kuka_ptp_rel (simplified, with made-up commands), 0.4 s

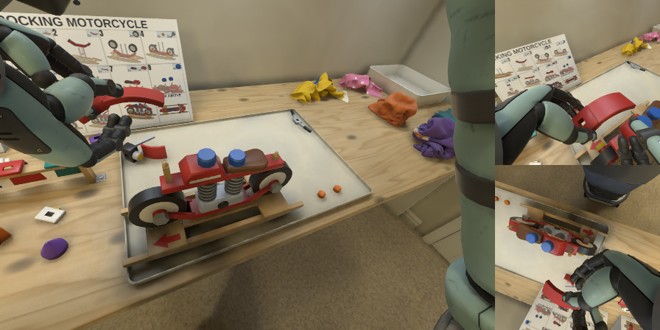R joints 157 34 -93 102 146 -118 -18, 460 -6 315, 84 -48 -26, -22 13 -97, 19, tips 13 24 105, 17 55 105, 4 55 105. L joints 104 59 -45 107 121 -94 109, 517 28 292, -26 -52 -81, -97 16 20, 30, tips 15 -18 106, 21 -60 106, 4 -60 104. Torso joints 114. Base. Head -25 31. Camera 237 -37 451, 58 -37 -73, -41 -90 13

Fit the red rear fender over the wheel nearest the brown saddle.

R: PTP_REL {A1 0.37, A2 -0.30, A3 0.04, A4 -0.06, A5 0.41, A6 -0.01, A7 0.24}
R: GRIP(18.9)
L: PTP_REL {A1 -0.09, A2 0.05, A3 0.04, A4 0.01, A5 -0.03, A6 0.04, A7 -0.10}
L: GRIP(15.0)
